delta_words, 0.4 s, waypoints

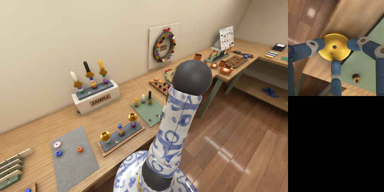R 165 663 454, 1 100 0, -61 0 79, 40, tips 0 -28 145, 23 15 145, -25 14 145. Base. Camera 682, 0 69 72, 100 0 0

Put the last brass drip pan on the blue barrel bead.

R up 5 tipaway 0 open 3t500495500i503501500m497502500 B500500500
